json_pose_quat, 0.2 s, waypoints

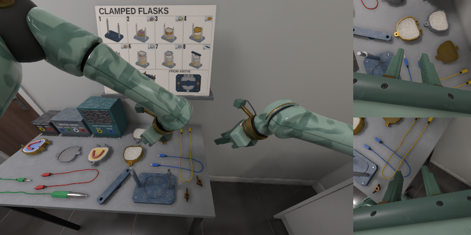R 464 -136 209, 39 42 -82, 74 -67 1, 36. L 439 140 212, 26 53 -81, 89 -45 -1, 32. Base. Camera 148 6 556, 77 8 -63, 10 -100 0
{"right": {"position": [0.464, -0.136, 0.209], "rotation": [0.119, -0.872, -0.387, -0.276], "gripper": 0.036}, "left": {"position": [0.439, 0.140, 0.212], "rotation": [0.166, -0.809, -0.499, -0.263], "gripper": 0.032}, "base": [0.000, 0.000, 0.000]}

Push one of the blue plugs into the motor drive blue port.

{"right": {"position": [0.463, -0.134, 0.210], "rotation": [0.118, -0.872, -0.387, -0.276]}, "left": {"position": [0.439, 0.142, 0.212], "rotation": [0.165, -0.809, -0.500, -0.263]}, "base": [0.005, -0.008, 0.000]}
